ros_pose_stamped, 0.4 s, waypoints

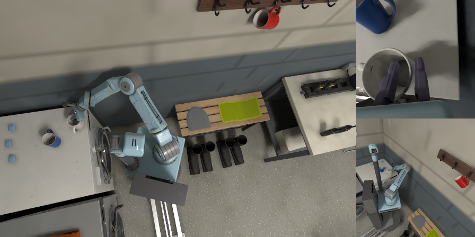R 146 637 91, -46 61 -64, 80 60 0, 26. Base. Camera -148 62 1446, 31 -6 -95, 22 -97 14
pose: {position: {x: 0.1463, y: 0.6367, z: 0.0912}, orientation: {x: -0.406, y: -0.809, z: -0.189, w: 0.381}}
gripper: {position: 0.0263}
base: {forward: 0.0000, left: 0.0000, turn_left: 0.000}

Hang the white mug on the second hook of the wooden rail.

pose: {position: {x: 0.1424, y: 0.6358, z: 0.0912}, orientation: {x: -0.406, y: -0.809, z: -0.189, w: 0.381}}
gripper: {position: 0.0003}
base: {forward: 0.0000, left: 0.0000, turn_left: -0.001}
